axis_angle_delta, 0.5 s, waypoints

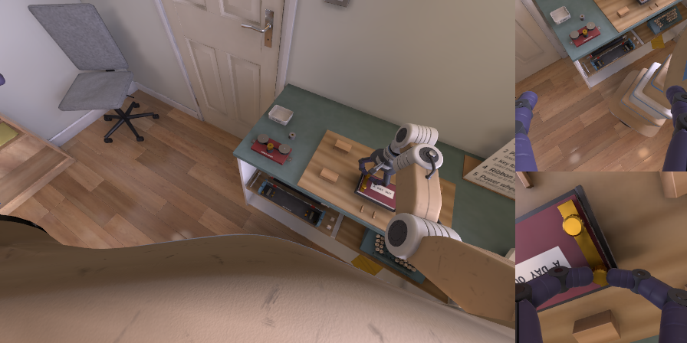R 436 -354 53, 0 1 -100, 76 65 0, 11, tips 0 -15 129, 0 12 129. L 175 328 524, 40 -51 -76, -80 -60 -2, 126, tips 0 75 146, 0 -74 147. Base. Head 8 62. Camera 78 10 668, 46 7 -89, 15 -99 0

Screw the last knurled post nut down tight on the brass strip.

right position: 0.1 -0.1 0.0; rotation: -0.01 0.00 -1.00 67.5; gripper: 0.0; thumb: 0.0 0.7 -0.3; index: 0.0 -1.1 -0.6
left position: 0.0 0.0 0.0
base: 0.0 0.0 0.0
